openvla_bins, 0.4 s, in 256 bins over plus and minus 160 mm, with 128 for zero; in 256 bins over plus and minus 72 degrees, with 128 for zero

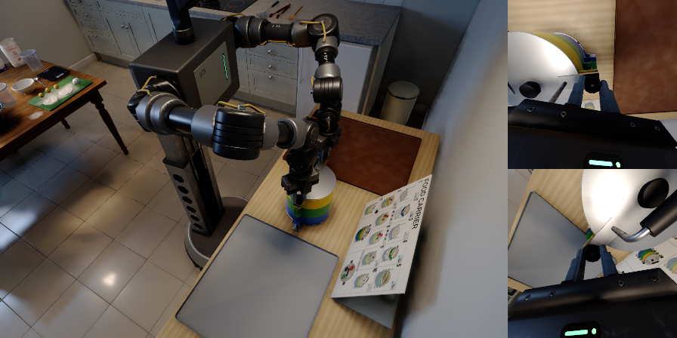R 151 98 982, 7 66 75, 91 -35 23, 27. L 264 -52 1105, 7 66 75, 76 -52 39, 27. Base. Camera 1013, -7 -66 -75

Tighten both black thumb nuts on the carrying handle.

128 128 128 134 180 186 0 128 128 128 133 179 186 0 128 128 128
